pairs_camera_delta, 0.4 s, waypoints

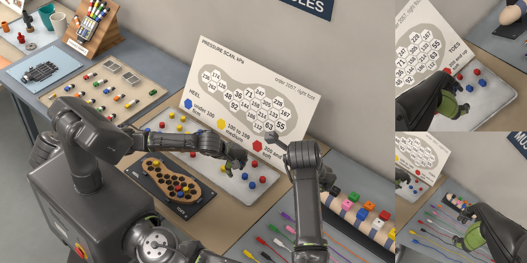R 271 154 1255, -11 77 63, 71 -38 59, 38, tips 15 21 124, 24 73 125, 6 73 125, -10 40 66, -21 39 59. L 132 134 1706, 3 70 71, -77 47 -43, 20, tips 15 -23 124, 15 -71 125, 7 -44 74, -10 -41 66, -21 -39 60. Base. Camera 1373, -4 -70 -71

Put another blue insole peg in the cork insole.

R: position x=+0 y=+0 z=+0 rotation rx=-0.1 ry=+0.0 rz=+0.0 grip=-1 thumb thumb_x=+0 thumb_y=+0 thumb_z=+0 index index_x=+0 index_y=+1 index_z=+0 middle middle_x=+0 middle_y=+0 middle_z=+0 ring ring_x=+0 ring_y=+0 ring_z=+0 little little_x=+0 little_y=+0 little_z=+0 | L: position x=+32 y=+0 z=+15 rotation rx=+0.0 ry=+1.1 rz=+0.3 grip=+1 thumb thumb_x=+0 thumb_y=+0 thumb_z=+0 index index_x=+0 index_y=+0 index_z=+0 middle middle_x=+0 middle_y=+0 middle_z=+0 ring ring_x=+0 ring_y=+0 ring_z=-1 little little_x=+0 little_y=+0 little_z=+0 | base forward=+0 left=+0 turn_left=+0.0
